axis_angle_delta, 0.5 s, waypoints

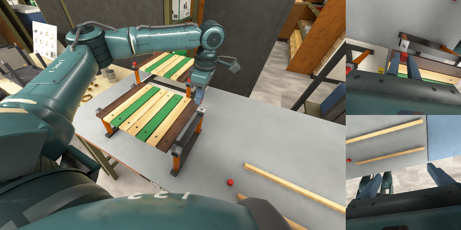R 329 -378 260, 0 0 -100, 0 -100 0, 110. L 501 155 197, 0 0 -100, -100 -5 0, 19. Base. Head 30 45. Camera 100 40 515, 62 35 -70, 49 -87 0

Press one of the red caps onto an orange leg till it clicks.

right position: 0.0 0.0 0.0
left position: 0.1 -1.4 -1.2; rotation: 0.00 0.00 -1.00 3.3; gripper: 0.0
base: 0.0 0.0 0.0
